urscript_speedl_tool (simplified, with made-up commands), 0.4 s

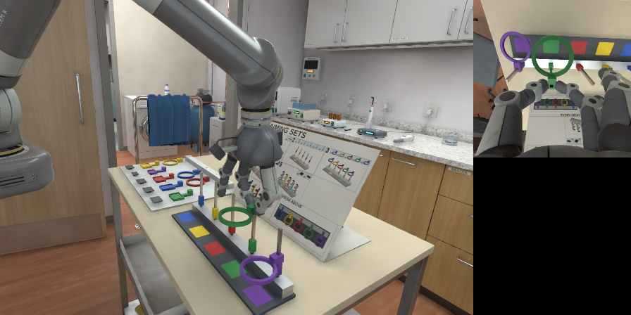R 52 271 560, 6 100 8, -54 -3 84, 9, tips 0 -18 174, 30 94 177, 0 14 176, -30 99 175. Base. Camera 431, 1 29 96, 100 -5 0

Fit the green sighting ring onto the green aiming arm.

speedl(in_tool([0.010, -0.005, 0.122, 0.00, 0.00, 0.00]), a=5)
rq_move(255)
set_thumb([0.000, 0.000, 0.000])
set_index([0.000, 0.000, 0.000])
set_middle([0.000, 0.000, 0.000])
set_ring([0.000, 0.000, 0.000])
set_base([0.000, 0.000, 0.000])
